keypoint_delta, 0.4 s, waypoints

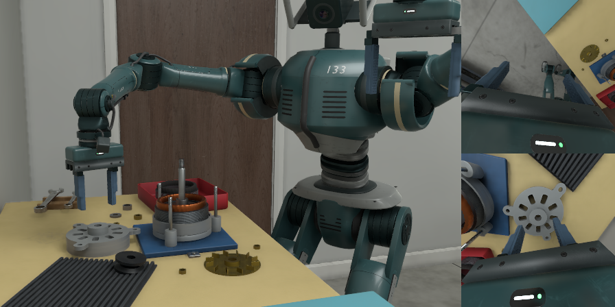R -283 281 1040, 1 100 -1, -77 0 -64, 58. L 266 25 748, 0 100 0, -78 0 62, 110. Base. Camera 381, 0 17 99, 100 -1 0

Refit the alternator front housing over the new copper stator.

R501557500499500502499500501 L500500500 B500500500
